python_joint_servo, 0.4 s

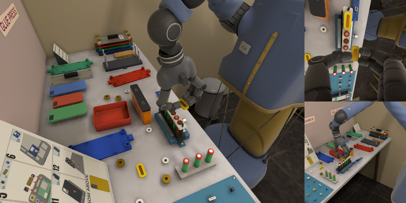R joints 132 3 -115 99 -59 54 4, 601 164 145, -28 -1 -96, -96 -6 28, 15, tips 0 -20 158, 15 18 160, -15 18 160. Torso joints 490. Camera 842 524 530, -26 -70 -66, -93 37 -2
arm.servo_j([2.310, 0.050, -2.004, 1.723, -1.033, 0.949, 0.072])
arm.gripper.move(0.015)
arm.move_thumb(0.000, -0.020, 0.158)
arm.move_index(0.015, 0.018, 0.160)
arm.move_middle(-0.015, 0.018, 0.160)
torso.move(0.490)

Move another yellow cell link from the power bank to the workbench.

arm.servo_j([2.305, -0.042, -1.909, 1.816, -0.985, 0.719, 0.170])
arm.gripper.move(0.001)
arm.move_thumb(0.000, -0.016, 0.157)
arm.move_index(0.015, 0.015, 0.159)
arm.move_middle(-0.015, 0.014, 0.158)
